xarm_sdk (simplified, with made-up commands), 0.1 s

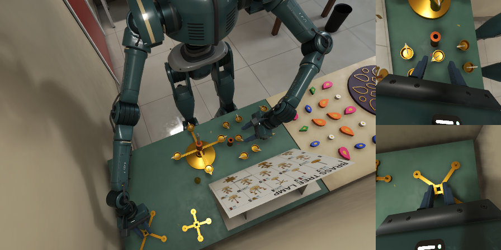R 623 -508 22, 59 8 -80, 14 -99 0, 22. L 413 38 62, -17 -51 -84, -95 32 0, 50. Base. Camera 691 -263 913, -45 8 -89, 36 93 -9
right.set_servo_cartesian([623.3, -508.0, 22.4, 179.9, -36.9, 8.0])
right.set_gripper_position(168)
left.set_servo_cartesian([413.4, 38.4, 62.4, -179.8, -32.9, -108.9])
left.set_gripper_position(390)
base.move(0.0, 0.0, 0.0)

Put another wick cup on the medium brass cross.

right.set_servo_cartesian([622.3, -508.0, 24.4, 179.9, -36.8, 8.0])
right.set_gripper_position(1)
left.set_servo_cartesian([413.3, 38.6, 62.6, -179.8, -32.9, -108.9])
